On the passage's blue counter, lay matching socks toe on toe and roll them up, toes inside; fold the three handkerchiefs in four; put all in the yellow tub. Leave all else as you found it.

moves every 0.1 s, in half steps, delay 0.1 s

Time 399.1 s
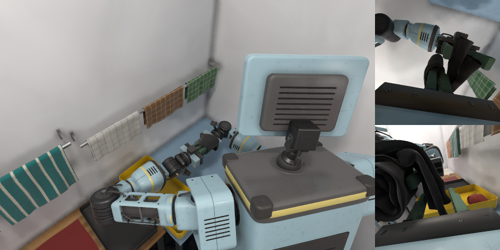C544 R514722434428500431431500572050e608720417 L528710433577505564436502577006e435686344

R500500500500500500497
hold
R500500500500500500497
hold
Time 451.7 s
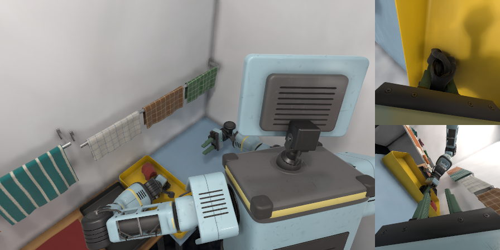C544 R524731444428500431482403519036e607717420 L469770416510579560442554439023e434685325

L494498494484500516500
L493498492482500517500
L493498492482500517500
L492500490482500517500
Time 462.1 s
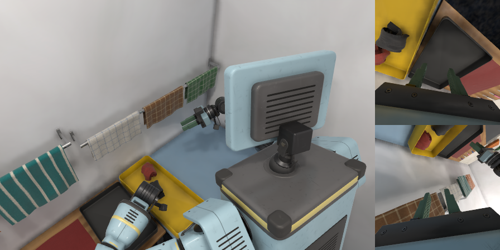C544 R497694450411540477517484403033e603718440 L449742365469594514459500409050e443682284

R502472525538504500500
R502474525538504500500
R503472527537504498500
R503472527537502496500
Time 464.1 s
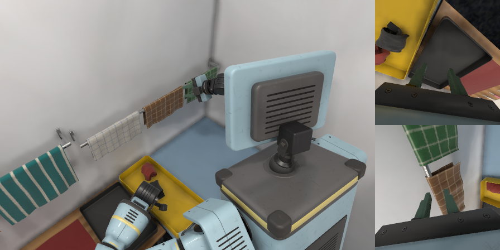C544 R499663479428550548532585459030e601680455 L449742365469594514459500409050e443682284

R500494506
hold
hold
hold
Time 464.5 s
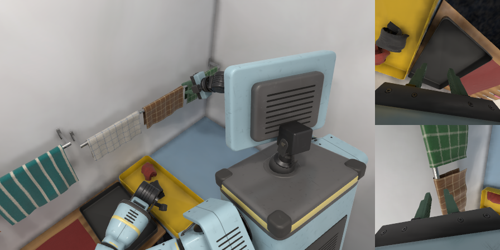C544 R499661481431550553537586466030e600677455 L449742365469594514459500409050e443682284

L503500501
L508500506503502495500
L515502514504506492500
L522502522506510487500
L533500529509512482500
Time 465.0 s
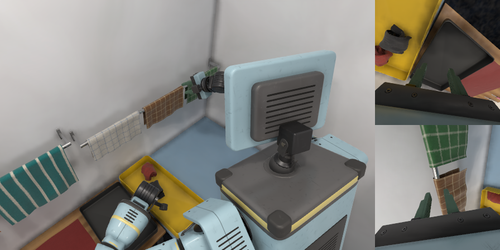C544 R499661481431550553537586466030e600677455 L450742366471595516458502409050e443683284

L542498536510514480500
L551494544513516477500e494502515
L559488550518518473500
L565480554521520470500
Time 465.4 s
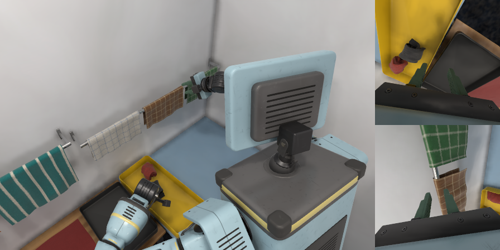C544 R499661481431550553537586465030e600677455 L459742374488596525450516415050e442684287

L573472560524522466500e498510518
L579460564528522463500e495504523
L582446567531522462500e496506525
L581432570535520461500e496508525
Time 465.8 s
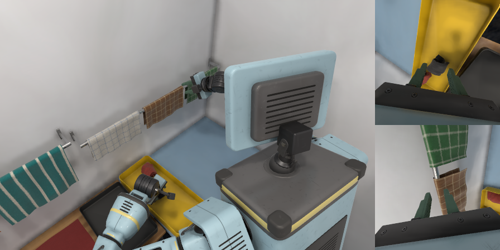C544 R499661481431550553537586466030e600677455 L474736387516589542445543429050e441686291

R500498500 L579416572539518459500e495504529
L576402574543514458500e494502532
L569388572544512455500e494502534
L557376569546508455500e494502534
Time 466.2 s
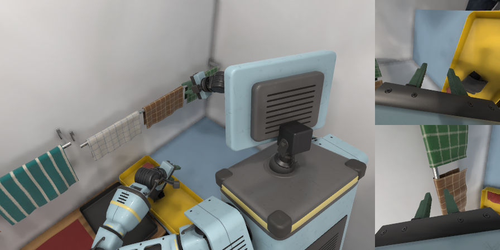C544 R499661481431550553537586465030e600677455 L489721400543570557452571449050e440687297

L542364568548502456500e495498535
L529360566547496457500e495496540
L511356564545490457500e495492542
L495358561542484456500e497494541
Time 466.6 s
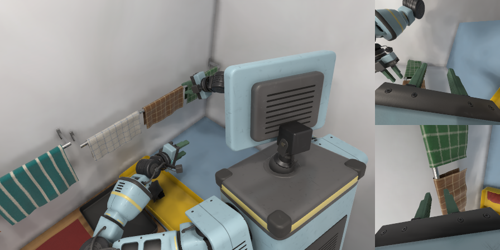C544 R499661481431550553537586465030e600677455 L501690417563524574481597484050e439686305

L478362558538476457500e500496542
L462372557533472459500
L449386555525468462500e498486545
L440402554519464464500
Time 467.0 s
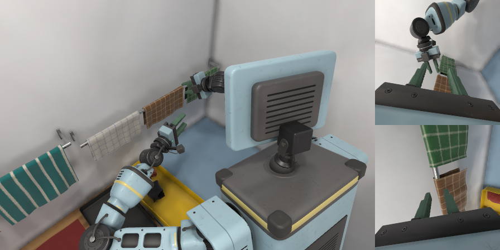C544 R499661481431550553537586465030e600677455 L497661430552484584512599512050e438685315

L428416556511456465500e500474544
L428436550504456469500e502472544
L431460545495458472500e503474541
L434480541487458475500e503476541
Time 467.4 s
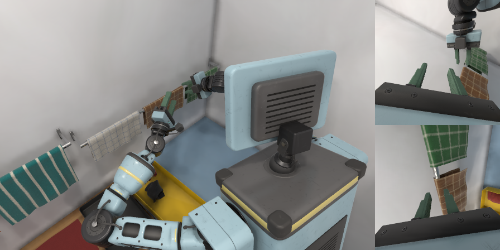C544 R499660481431550553537586466030e600676455 L485644440524467591528592526050e438680324

L439490538482460479500e505470539
L447508531475462483500e506470536
L455518524470464487500e508468535
L462528517467468490500e506470532
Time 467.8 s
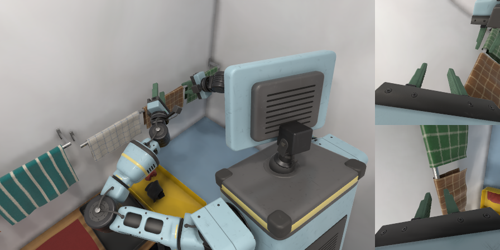C544 R499661481431550553537586466030e600677455 L470641449487477597536590526050e439674332

L470532510464472493500e508468531
L478538503461474496500e510468530
L486534496461478498500e512466528
L490538491461482498500e510472524
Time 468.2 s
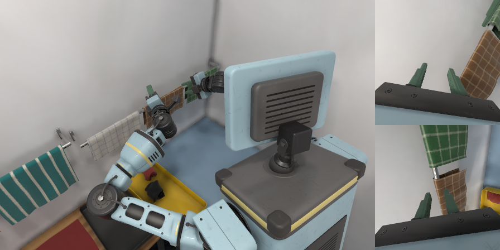C544 R499661481431550553537586465030e600677455 L463647451466503594537592510050e441667339

L496536487462484500500
L499532484465486501500
L502526480466490501500
L502524480469492502500
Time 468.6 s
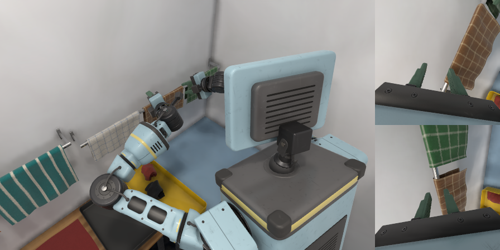C544 R499661481431550553537586465030e600677455 L462655449455528585537592489050e443662343

L504520480473494503500
L502518482477494501500
L504512486482496502500
L502508489485498501500
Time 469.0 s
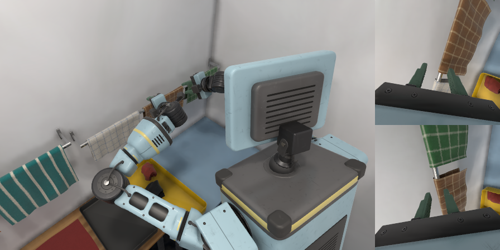C544 R499661481431550553537586465030e600677455 L463659445451544575537589472050e445658346

L501506491490498501500
L501502496
hold
hold
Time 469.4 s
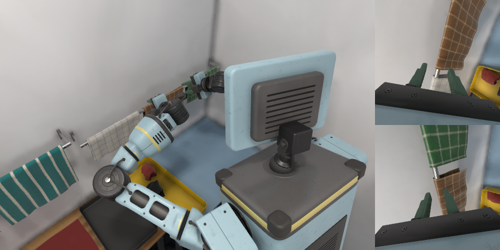C544 R499661481431550553537586465030e600677455 L463661443449549571536587466050e445656347

R497502503496500495500 L497502505494500494497
R492502507490500489500 L496504508489500487500
R490502508487500486500 L495502510487500486497
R491502505487500486500 L495504510487500487496
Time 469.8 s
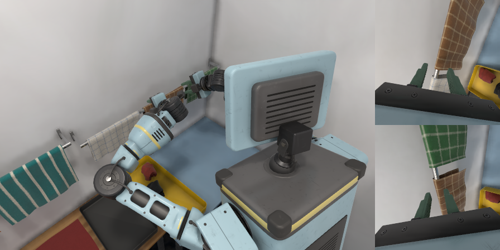C544 R499661481433553552539585464030e598675455 L463661443451553569539585464047e446656348

R493502504487500487500 L495502510487500487500
R491502505487500487503 L495504510487500486500
R492502507487500486500 L495502510487500486500
R492500507489500487500 L494504508487500487496
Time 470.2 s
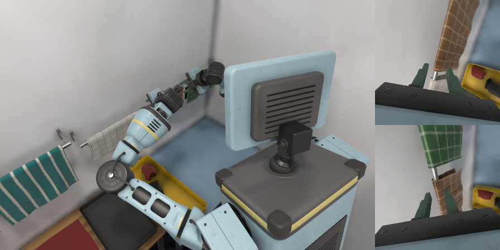C544 R496662483439566545548575455032e593669453 L462662446458565563548575455043e448655351

R494502506489500487500 L494502508489500487500
R493502504487500487500 L495502510489500487500
R491500505487500486500 L495502510487500487500
R492500507487502486500 L496502508487500486495
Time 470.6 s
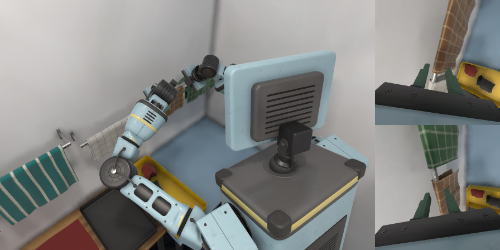C544 R495662484446575538555565448033e587663450 L461662448465574557555565449039e450654354

R492500507487502487500 L496502508487500486500
R494502506490500489500 L496502508489500487500
R496500501493500492500 L497502505494500494500
R500500500 L498500501497500499500
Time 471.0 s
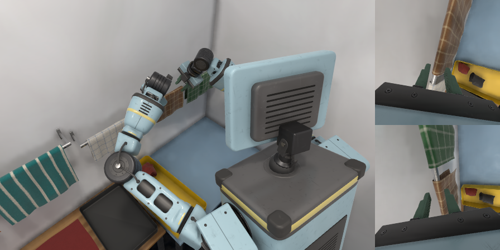C544 R493663485454584531561554443033e580656444 L460663450473583549562554443034e452652358

hold
hold
R500504500503500501500 L499502503496500495500
R502506499 L496506506492500490500
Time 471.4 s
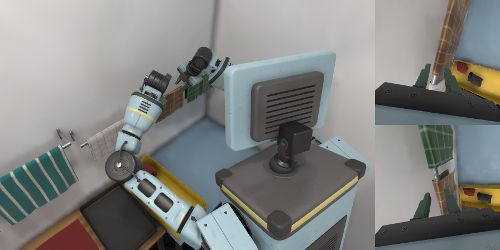C544 R493663485456585529562553442033e579654443 L460663450474584548562553442034e453652358

R503510501501500502500 L494508506490500489500e510490511
R503510503501500504500 L493510504488500489500
R503510501 L495508504490500489500
R500506500503500501500 L497510503490500489500
